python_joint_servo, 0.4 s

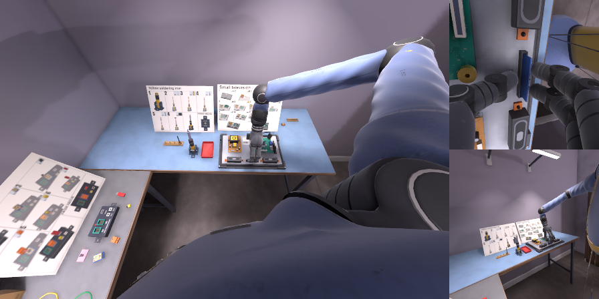R joints 91 62 -118 118 -69 10 -14, 497 -358 836, -33 17 -93, -86 35 37, 15, tips 0 -19 177, 15 18 178, -15 18 178. Torso joints 764. Base. Head -22 54. Camera 123 -35 1570, 54 -22 -81, -37 -93 0
arm.servo_j([1.594, 1.077, -2.064, 2.052, -1.204, 0.166, -0.244])
arm.gripper.move(0.015)
arm.move_thumb(0.000, -0.019, 0.177)
arm.move_index(0.015, 0.018, 0.178)
arm.move_middle(-0.015, 0.018, 0.178)
torso.move(0.764)
base.move(0.000, 0.000, 0.000)
head.move(-0.384, 0.944)

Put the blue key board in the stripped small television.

arm.servo_j([1.592, 1.079, -2.063, 2.061, -1.203, 0.161, -0.239])
arm.move_middle(-0.015, 0.018, 0.179)
